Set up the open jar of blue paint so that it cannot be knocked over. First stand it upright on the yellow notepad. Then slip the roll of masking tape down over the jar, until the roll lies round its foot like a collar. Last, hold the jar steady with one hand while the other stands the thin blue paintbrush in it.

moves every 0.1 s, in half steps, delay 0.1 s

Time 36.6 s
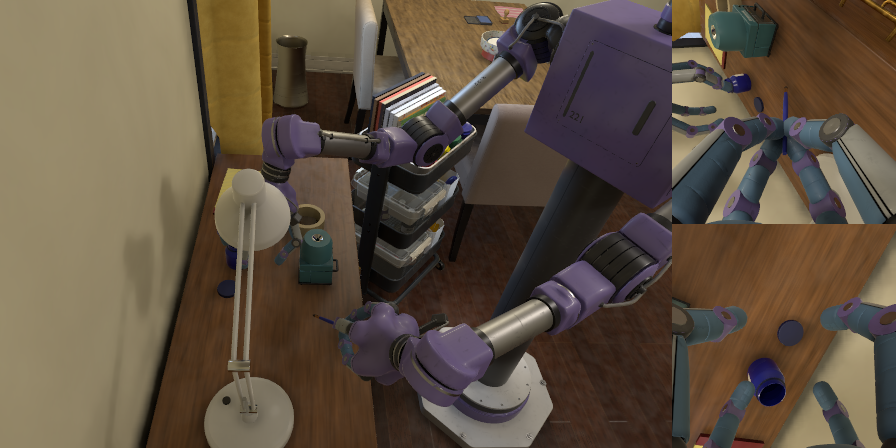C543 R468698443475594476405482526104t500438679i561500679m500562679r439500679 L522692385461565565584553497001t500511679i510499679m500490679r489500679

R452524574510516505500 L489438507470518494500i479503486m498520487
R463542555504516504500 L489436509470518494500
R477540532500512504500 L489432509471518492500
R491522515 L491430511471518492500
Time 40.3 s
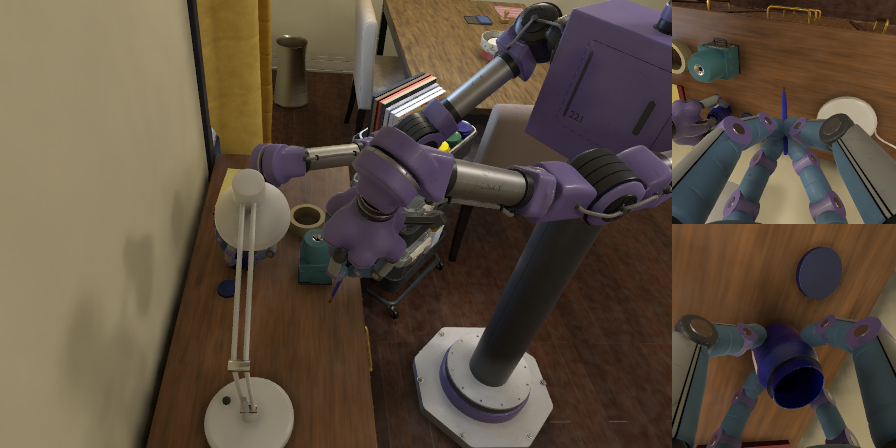C543 R458724460469594486410476537055t500462679i537500679m499537679r462499679 L518653390488596525579525444001t500511679i510500678m500491678r489500679

R500478500
R500474506
R499476512
R500482526
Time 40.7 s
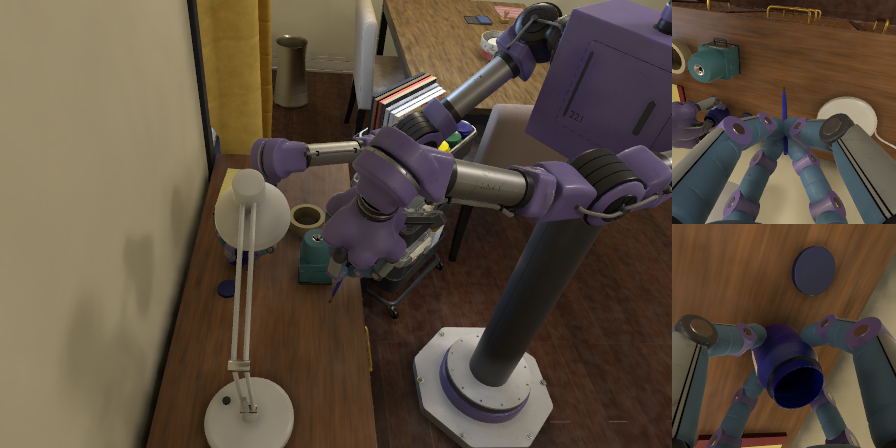C543 R458720461469594486410476537055t500462679i537500679m499537679r462499679 L518653390488596525579525444001t500511679i510500678m500491678r489500679

R499486538 Lt499484490i481505488
R499488558500502500500
R498488576
R497490586
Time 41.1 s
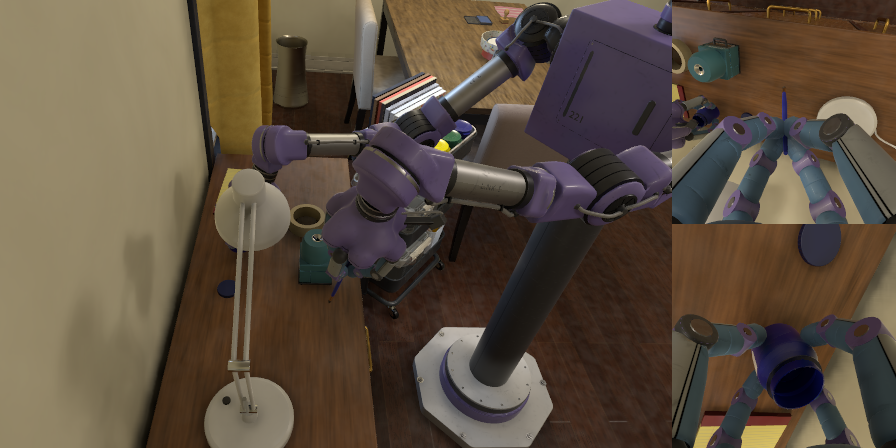C543 R457717471469594486411476538055t500462679i537500679m499537679r462499679 L518653390488596525579525444001t500511679i510500679m500491678r489500679

R497492590500502498500 Lt499484490m496516490
R499496590
R498498592500502500500 Lt499484490
R496500592500502500500 Lt499484490r524503484
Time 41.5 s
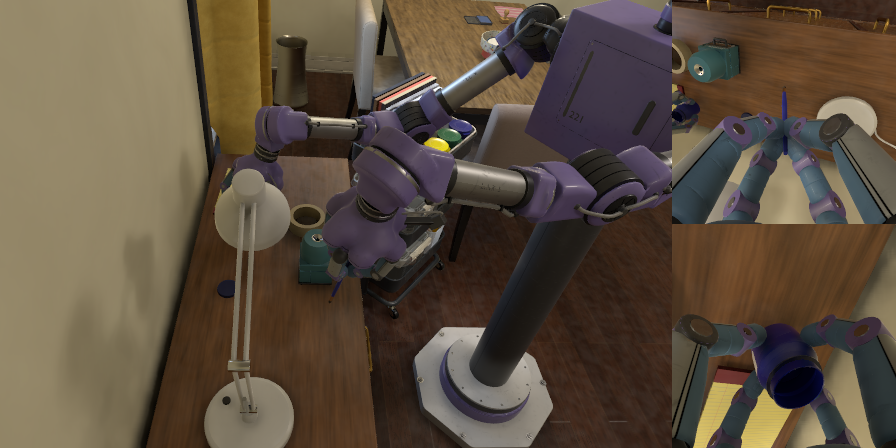C543 R457715487469594487411476539055t500462679i537500679m499537679r462499679 L518653390487596525579525444001t500511679i510500679m500491678r489500679

R496498592 Lt499484490
R499498590500502500500 Lt499484490
R499498590t500514494i478500491m502479492r522503491 Lt499484490
R497498588500502500500 Lt499483490
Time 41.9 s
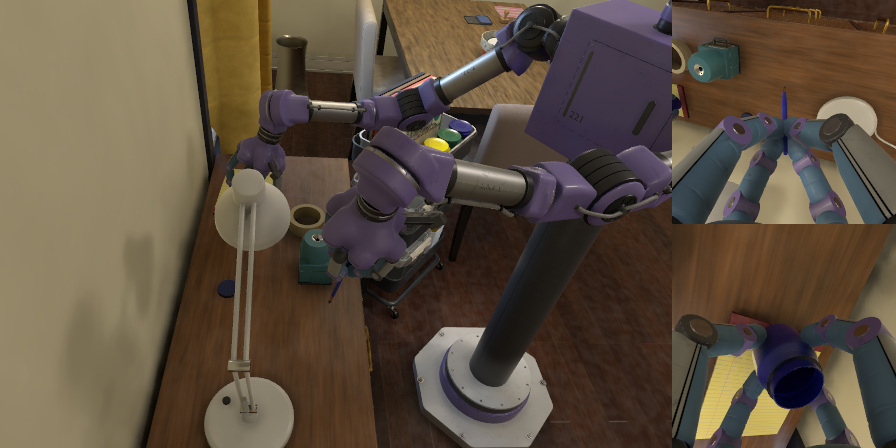C543 R457715509468594487412476540055t500462679i537500679m499537679r462499679 L518653390487596525579525444001t500511679i510500679m500491678r489500679

R497498586 Lt499483490
R498502572500502498500 Lt499483489
R499508556 Lt499483489i481506488
R499518534 Lt499483489
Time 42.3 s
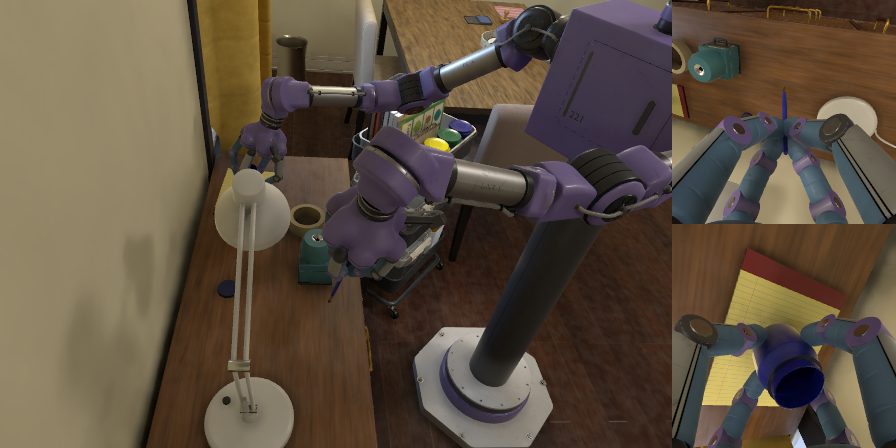C543 R456715526469594487412476541055t500463679i537499679m500538679r463500679 L518653390487596525579525444001t500511679i510500679m500491678r489500679

R501524516 Lt499483489
R500526506 Lt499483489
R500522502 Lt499483489
R500512500 Lt499483489m497515490
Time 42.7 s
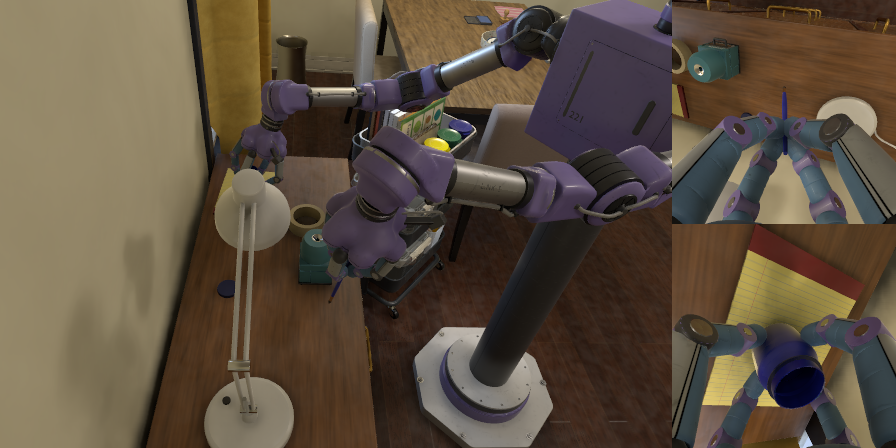C543 R456720529469594487412477541055t500463679i537499679m500538679r463500679 L518653390488596525579525444001t500511679i510500679m500491678r489500679

R502504498 Lt499483489
Rt500514493i478502491m501479491r522501491 Lt499483489
Lt499483490
Lt499483490m496515491
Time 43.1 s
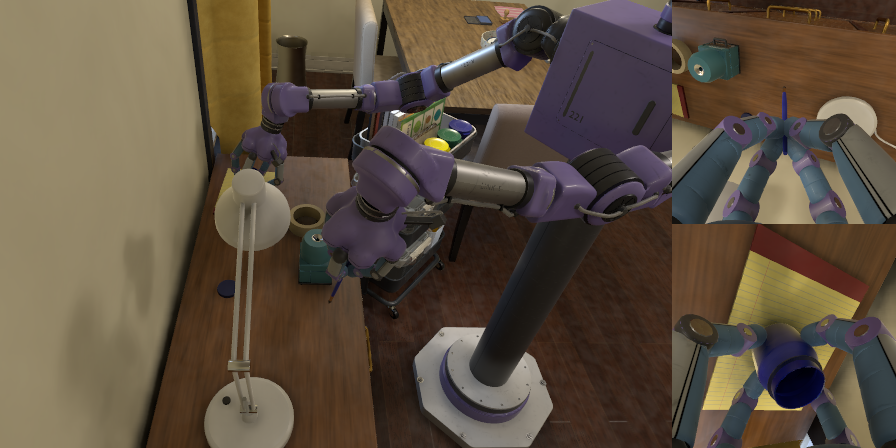C543 R456722529469594487412477541055t500463678i537500679m500538679r463500679 L518653390488596525579525444001t500511679i510500679m500490678r489500679

R500500500t500507497i489500496m501489496r511501496 Lt499483489
R500502500t500500501i500499500m501500500r500501500 Lt499483489
Rt500498500i502500500m500502500r498500500 Lt499483489
Rt500496500i503500500m500504500r496500500 Lt498483489
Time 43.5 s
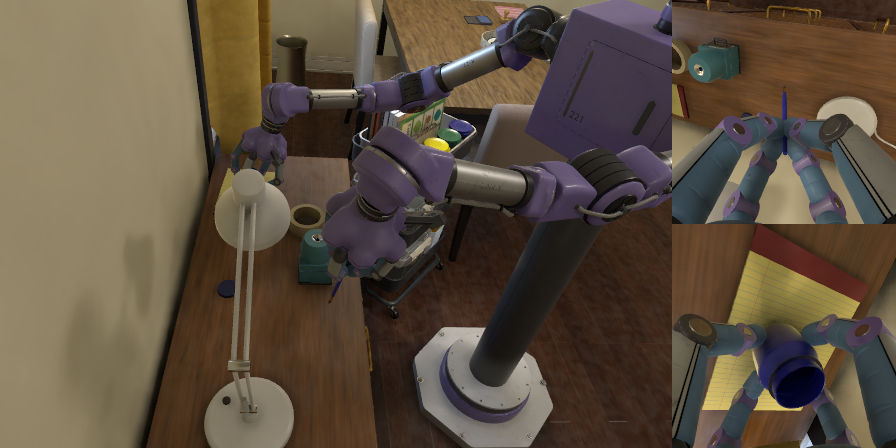C543 R456722529469594487412476541058t500462679i539500680m500539679r462500679 L518653390488596525579525444001t500511679i510500679m500490678r489500679

R500490500t500489500i511500500m500510500r489500500 Lt498483489
R500468500t500477500i525500498m500522499r477500499 Lt498483489
R502444500502500502500t500469500i532500499m500530499r469500499 Lt498483489
R508428497504500500500t500465500i535500500m500535500r465500500 Lt498483489
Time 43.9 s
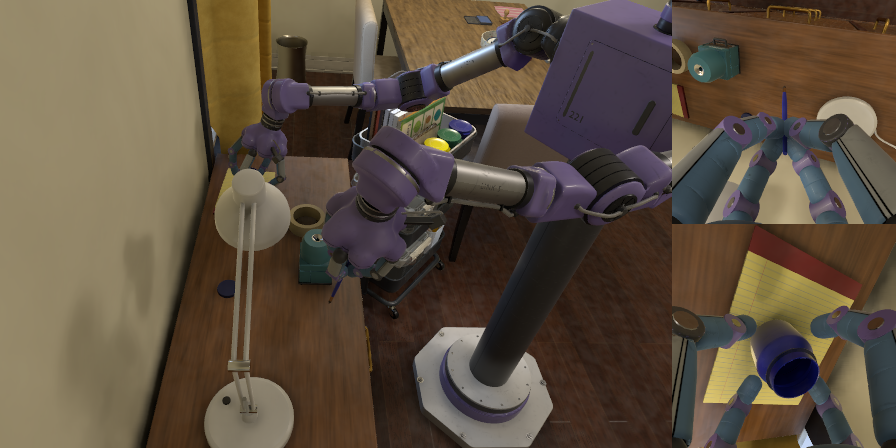C543 R456717529469594488412476541090t500444679i555500679m500554679r446500679 L518653390488596525579525444001t500511679i510500679m500490678r489500679

R525432486508500501500t500465500i536500500m500537500r463500500 Lt498483489
R553452470514498503500t500476500i526500500m500527500r473500500 Lt498483489
R566476451513500509500m500515499 Lt498483489
R562490431507504513500t500496500 Lt498483489
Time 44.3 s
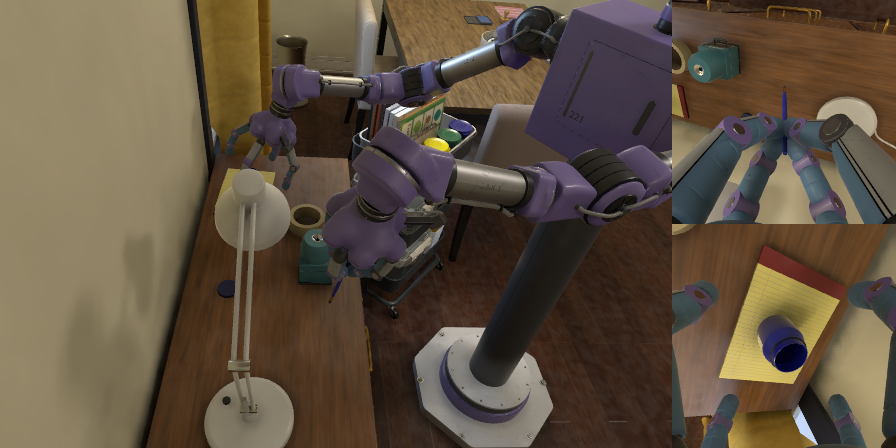C543 R464705525466594494413471539170t500405679i594500679m500594680r406500679 L518653390488596525579525444001t500511679i510500679m500490678r489500679

R553498418497508514500 Lt498483489
R549500414489508511500 Lt498483489
R551500416485506507500 Lt498483489
R557500420486504505500 Lt498483489
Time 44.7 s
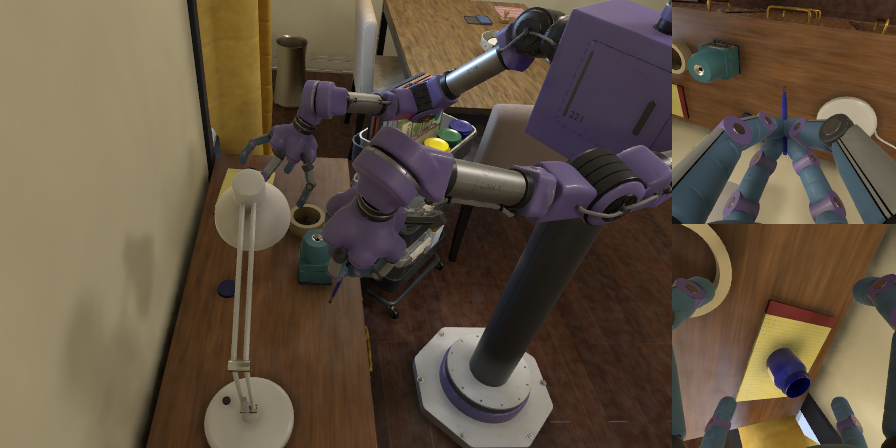C543 R473704510458590494418464544174t500403679i597500679m500597679r403500679 L518653390488596525579525444001t500511679i510500679m500490678r489500679

R556506434488502503500 Lt498483489
R548512452490502501500 Lt498483489i482505488
R533514471 Lt498483489
R515508487496500498500 Lt498483489
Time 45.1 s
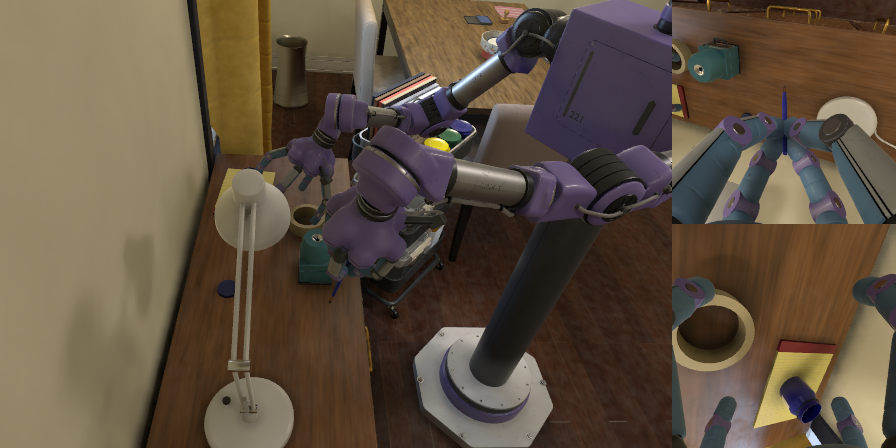C543 R485706495455588487420466549175t500403679i597500679m500597679r403500679 L518653390488596525579525444001t500511679i510500679m500490678r489500679

Lt498483489m497515491
Lt498483489
R500502500 Lt498483489
R500504500 Lt498483489
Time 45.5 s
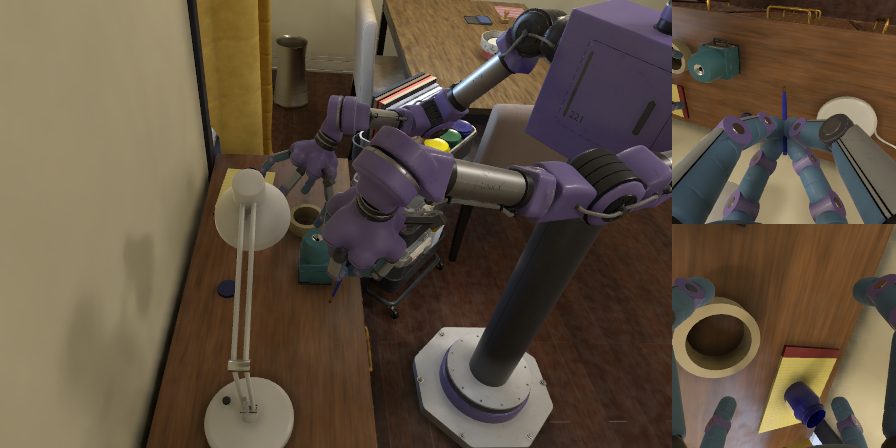C543 R487706494455588486420467550175t500403679i597500679m500597679r403500679 L518653390488596525579525444001t500511679i510500678m500490678r489500679

R502524500 Lt498483489
R504542500 Lt498483489
R504546500 Lt498483489
R502540500 Lt498483489
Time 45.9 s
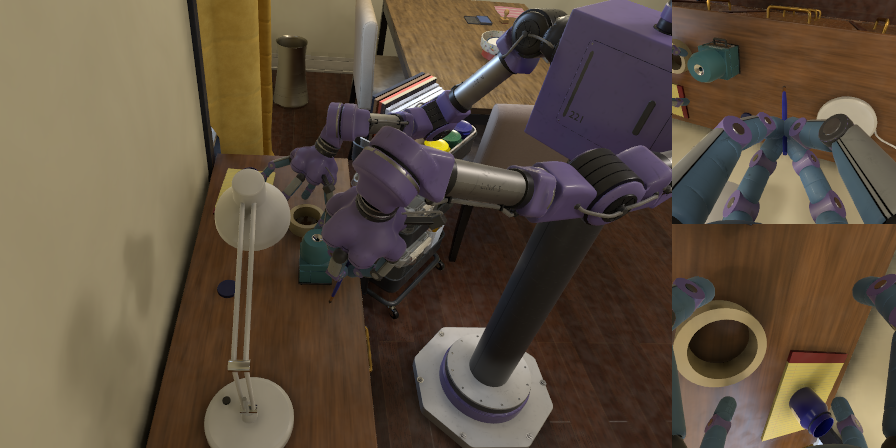C543 R487712495456589486419467549175t500403679i597500679m500597679r403500679 L518653390488596525579525444001t500511679i510500678m500490678r489500679

R502534500 Lt498483489
R502526500 Lt498483489
R500514500 Lt498483489
Lt498483489r525502484
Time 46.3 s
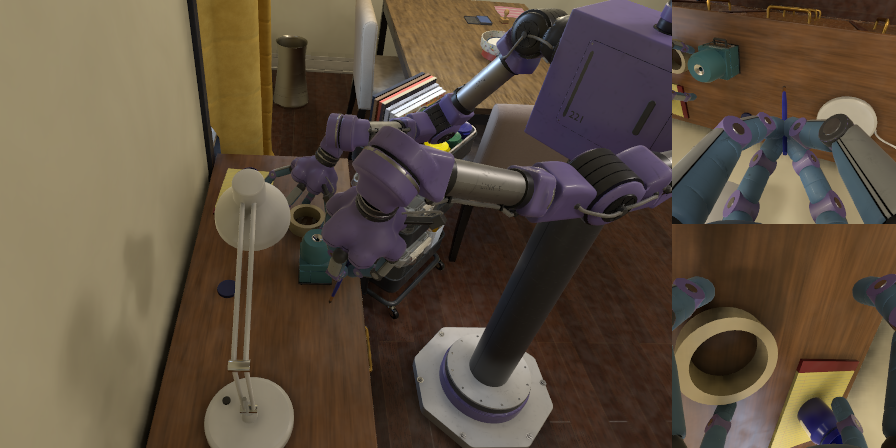C543 R487718494456589486419467549175t500403679i597500679m500597679r403500679 L518653390488596525579525444001t500511679i510500678m500490678r489500679

Lt498483489i482506489
R500500500 Lt498483489
Lt498483489
Rt500518502r517500502 Lt498483489
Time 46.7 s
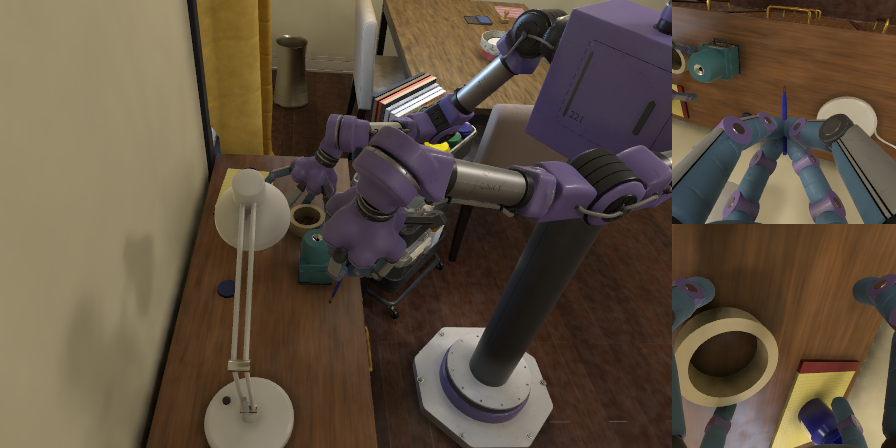C543 R487719495456588486419467549175t500403679i597500679m500597679r403500679 L518653390488596525579525444001t500511678i510500679m500490679r489500679

Lt498483489
Rt500516501r515500501 Lt498483489
Rt500510498r510500499 Lt498483489r525503483
Rt500508498r509500499 Lt498483489m496514492
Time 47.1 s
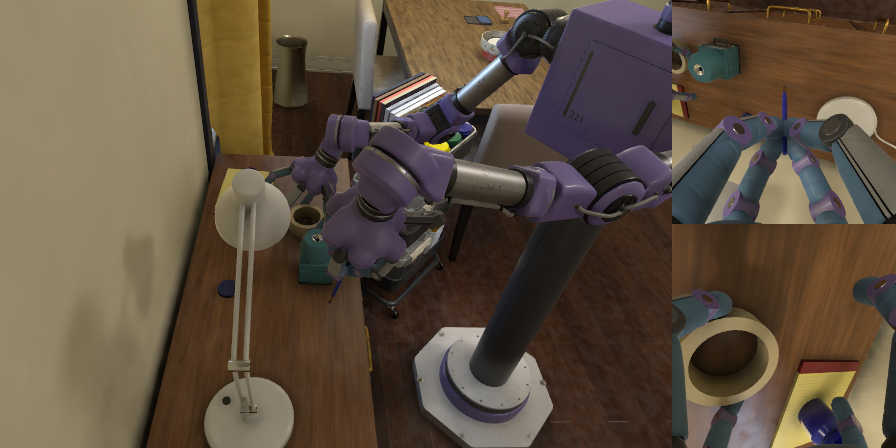C543 R487719495456589486419467549156t500421681i597500679m500597679r419500681 L518653390488596525579525444001t500511678i510500679m500490679r489500679

Rt500508498r510500499 Lt498483489
Rt500510497r511498499 Lt498483489
Rt500511497r513495499 Lt498485491i485505491m497511494r522503486
Rt500513497r514491499 Lt498488492i488505493m497508495r518503488
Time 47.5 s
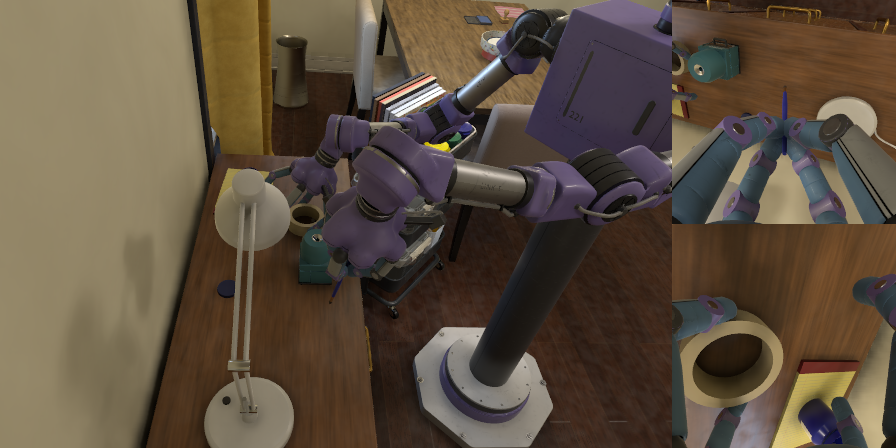C543 R487719495455588486420467549150t500427678i597500679m500597679r423504679 L518653390488596525579525444001t500511678i510500679m500490679r489500679

Rt500517496r516487498 Lt498488492
Rt500518496r517485498 Lt498486491r520503487
Lt498486491r522503486
Rt500494504r507496500 Lt500491495i486500491m498513493r517501489
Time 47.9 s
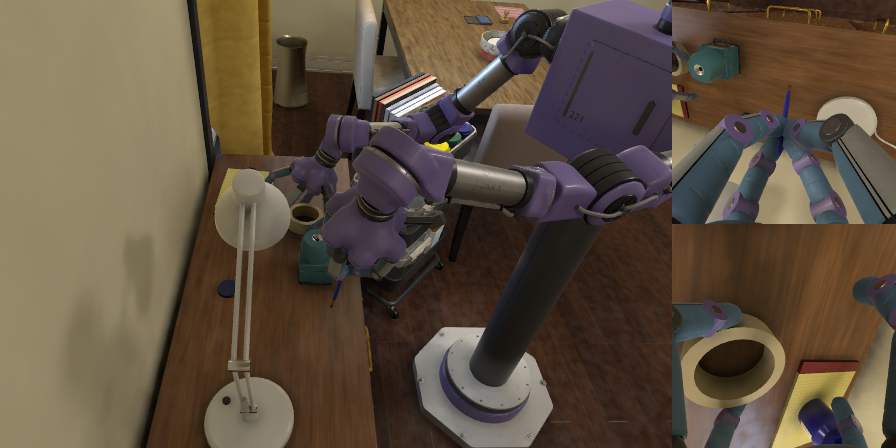C543 R487719495455588486420467549144t500434676i597500679m500597679r422503679 L518653390488596525579525444002t500509677i511504679m497487680r491501677

R500498500t500491505r513494499 Li483497490m505518490r513500493
R500488500t500490505r516493498 Lt500490494i481497488m505520488r516500491
R500480500t500498503r517492498 Lt500488493i478498486m505523486r519500488
R500484502t500507501r516493498 Lt500501501i499498500m505502499r499500501
